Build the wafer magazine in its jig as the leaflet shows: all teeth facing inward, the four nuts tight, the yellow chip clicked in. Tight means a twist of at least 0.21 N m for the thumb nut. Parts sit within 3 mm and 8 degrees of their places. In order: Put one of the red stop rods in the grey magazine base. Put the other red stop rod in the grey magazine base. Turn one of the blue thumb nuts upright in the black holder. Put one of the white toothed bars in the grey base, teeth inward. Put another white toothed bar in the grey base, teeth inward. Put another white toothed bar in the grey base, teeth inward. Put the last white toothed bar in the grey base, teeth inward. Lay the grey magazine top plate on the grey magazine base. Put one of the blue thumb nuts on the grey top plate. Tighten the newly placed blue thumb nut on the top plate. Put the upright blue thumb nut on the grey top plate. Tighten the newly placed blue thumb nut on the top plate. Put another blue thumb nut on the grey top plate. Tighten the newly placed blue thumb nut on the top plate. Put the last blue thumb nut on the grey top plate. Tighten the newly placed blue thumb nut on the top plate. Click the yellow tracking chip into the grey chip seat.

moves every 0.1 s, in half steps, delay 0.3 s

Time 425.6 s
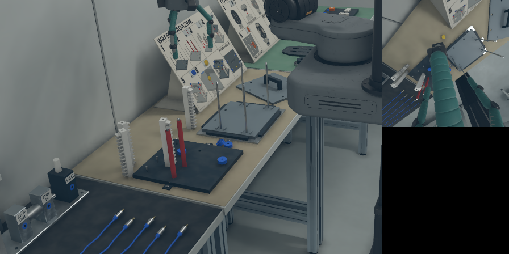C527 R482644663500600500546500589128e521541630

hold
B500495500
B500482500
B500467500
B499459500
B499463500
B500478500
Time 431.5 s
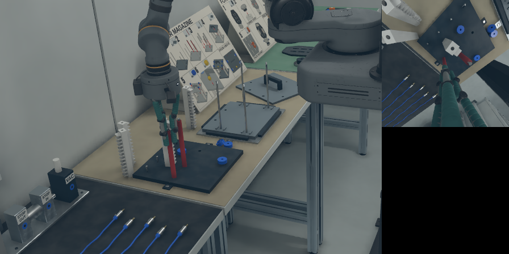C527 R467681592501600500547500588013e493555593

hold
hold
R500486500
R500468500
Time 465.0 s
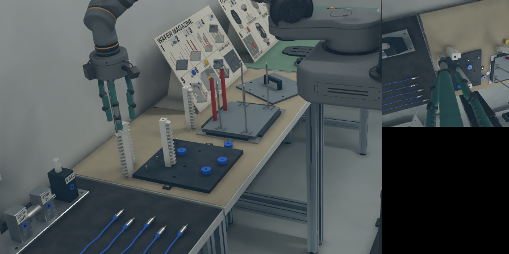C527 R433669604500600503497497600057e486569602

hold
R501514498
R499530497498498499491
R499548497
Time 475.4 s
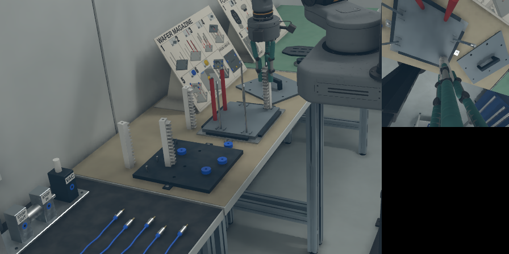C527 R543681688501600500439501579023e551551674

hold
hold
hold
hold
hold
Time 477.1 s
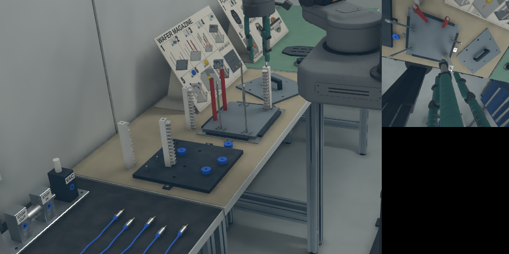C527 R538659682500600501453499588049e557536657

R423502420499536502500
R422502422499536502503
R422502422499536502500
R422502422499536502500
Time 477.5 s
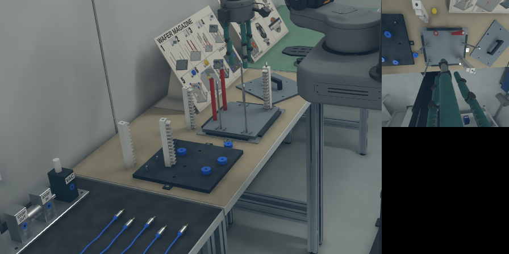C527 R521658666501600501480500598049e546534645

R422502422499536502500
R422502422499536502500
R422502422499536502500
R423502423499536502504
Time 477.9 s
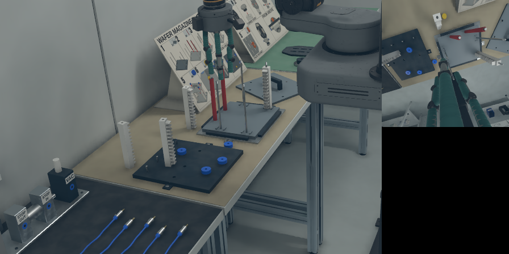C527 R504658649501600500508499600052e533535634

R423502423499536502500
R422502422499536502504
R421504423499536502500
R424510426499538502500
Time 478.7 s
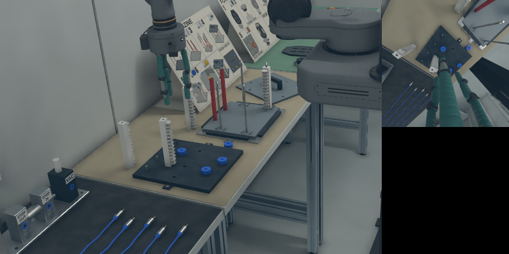C527 R470660615501600500560499580057e510541611

R499518502501506503500
hold
hold
hold
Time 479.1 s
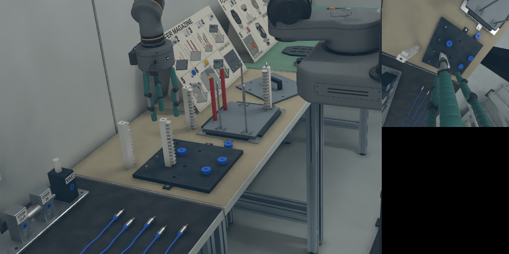C527 R464669609501600500573499568057e500548605

R498514499
R500530500500500500491
R501548498
R501558498499498502488
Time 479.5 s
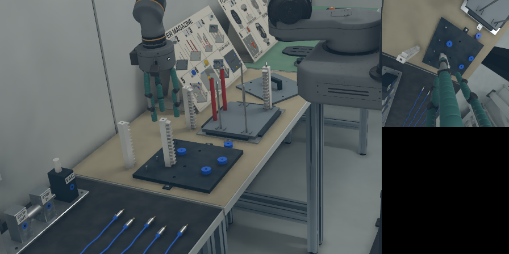C527 R464669609500600500573499568057e500548605

R498550499
R499534502500500500500
R500518500
hold
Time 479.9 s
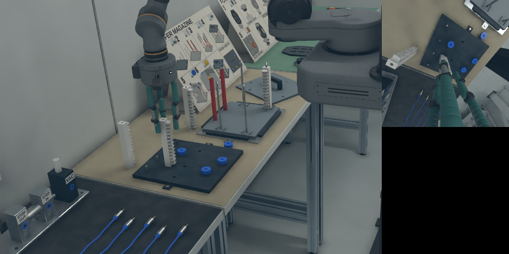C527 R464680609500600500573500569044e495554606

hold
R500500500499500502460
R500500500500500500460
R499500502500500500460
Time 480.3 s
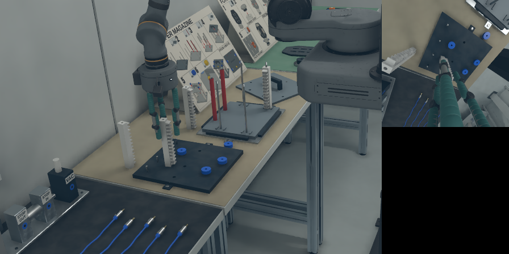C527 R464683609501600500573499568044e493558606

R500500500500500500464
hold
hold
hold
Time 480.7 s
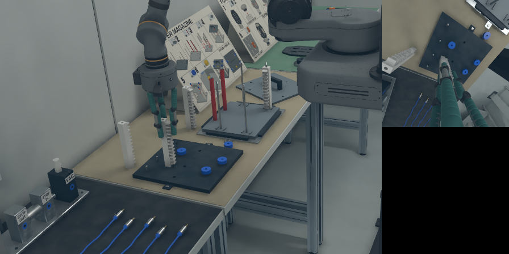C527 R464683609500600500573500568028e493557606

hold
hold
hold
R500488500
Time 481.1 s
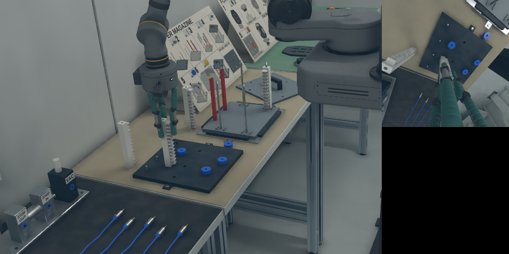C527 R464683609500600500573500568026e493557606

R503472502500496500500
R517450511500482500500
R531434522500470500500
R548428533498462499500
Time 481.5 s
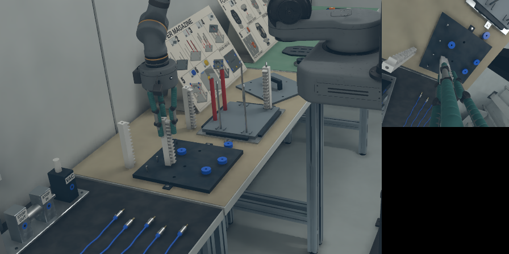C527 R464681609500600500573500569026e493557606

R561432541499458497500
R568436546499456497500
R571438548499456497500
R573442549499458497500
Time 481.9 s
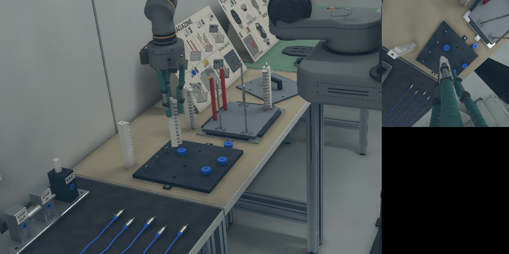C527 R472667614499600500555500584026e503546609

R575444550499458497500
R575446550499458497500
R574446552499458497500
R575448553499458497500
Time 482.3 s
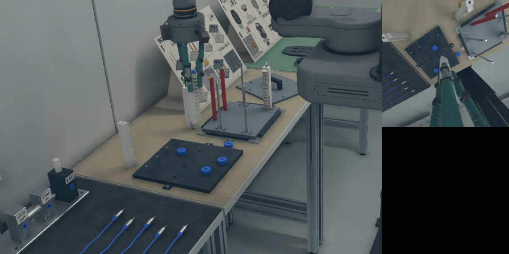C527 R487654625499600500525501597026e521535615

R577450551501458498500
R577454551501456498500
R578458552499452497500
R573474549499450497500
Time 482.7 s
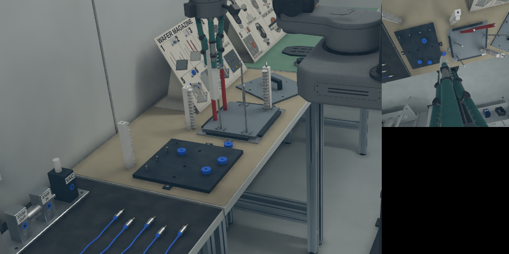C527 R504642636499600499493501600026e542529620

R560492543499452497500
R536510525499466497500
R512520510500484500500
R502516501500494500500
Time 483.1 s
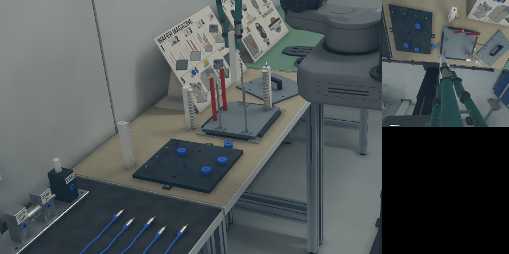C527 R520635646500600499458500591026e560527622

hold
hold
hold
hold
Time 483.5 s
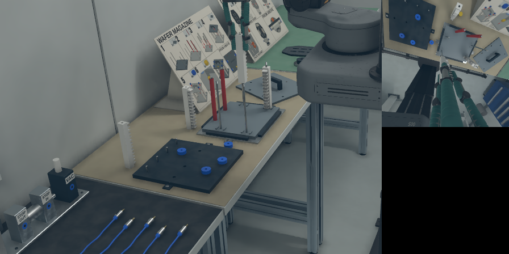C527 R523638648500600499447501585026e562527625

R499504502
R500506500
R500508500
R500508500
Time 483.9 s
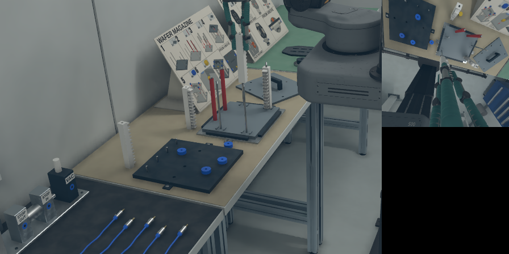C527 R523638648500600499447501585026e562527625

R500508500
R500508500
R500510500
R500508500
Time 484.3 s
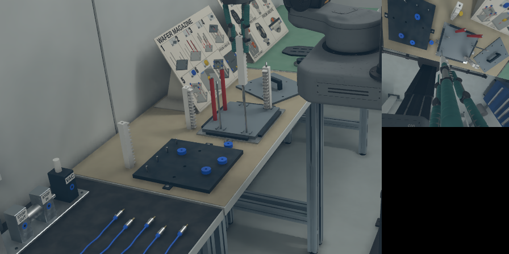C527 R523640649500600499447501585026e561527626

R500508500
R500508500
R500500500
hold
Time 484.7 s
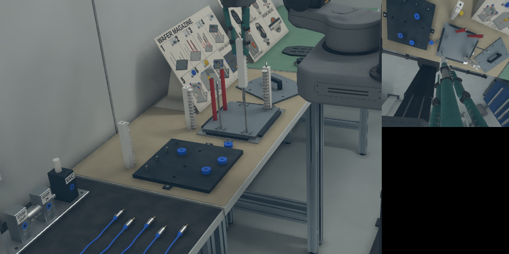C527 R523642649500600499447501585026e559527627

hold
hold
hold
hold
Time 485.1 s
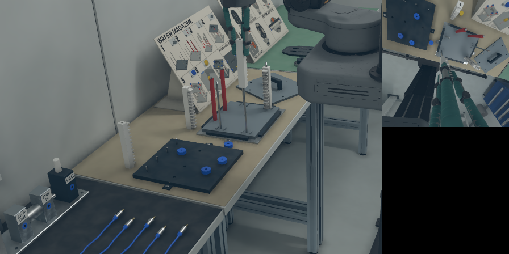C527 R523642649500600499447501585026e559527627

R503500499
R504502500
R506502502
hold
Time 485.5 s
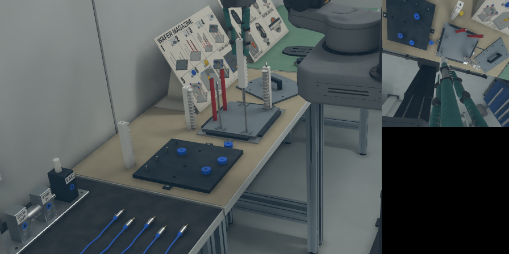C527 R523642649500600499447501585026e559527627

R502502501
R498502499
hold
hold
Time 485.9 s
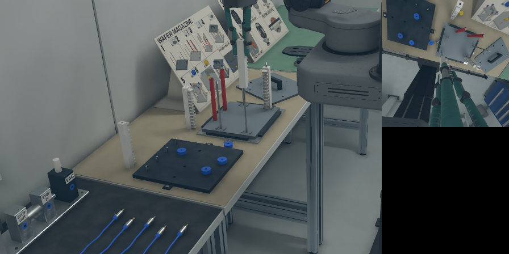C527 R523642649499600499447501585026e560527627

hold
R500512500
R500526500
R500546500
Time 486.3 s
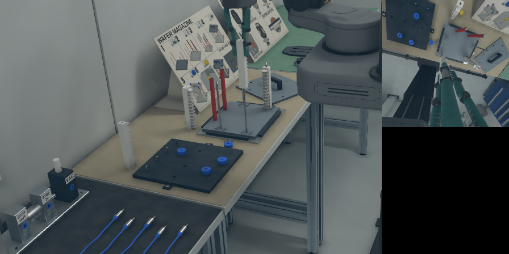C527 R523643649500600499447501585026e559527627

R498562499
R498572499e444524550
R498576499e447534554
R500576500e445542546
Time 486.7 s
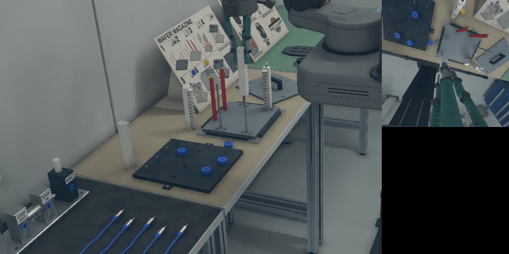C527 R523650649500600499447501585026e554528630

R500572500e448548538
R498570499e455552530
R498564499
R498546499
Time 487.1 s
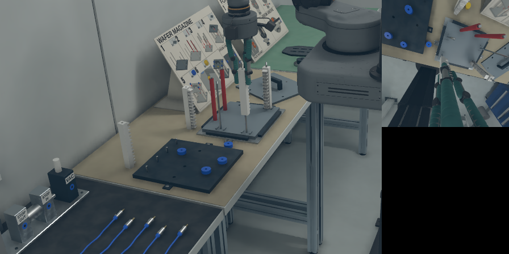C527 R523667649501600499447501585026e541536641

R498526499
R500516500
R500512500
R498506499
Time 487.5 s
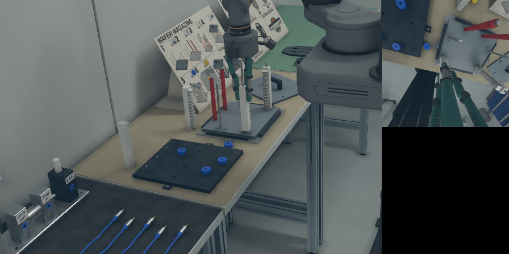C527 R523679649501600499448501585026e532547646

hold
hold
R500500500
hold
hold
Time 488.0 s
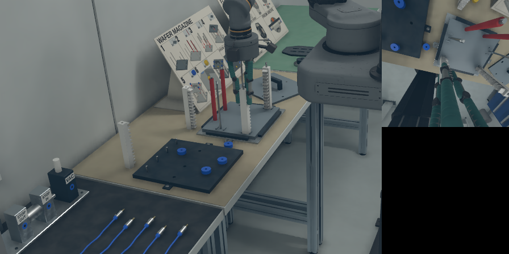C527 R523681649500600499447501585026e533549646

hold
R500500500500500500520
hold
hold
hold
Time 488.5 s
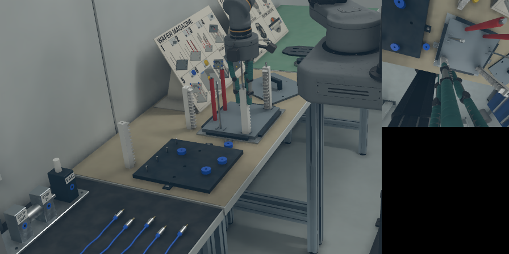C527 R523681649500600499447501585026e533549646

hold
hold
hold
hold
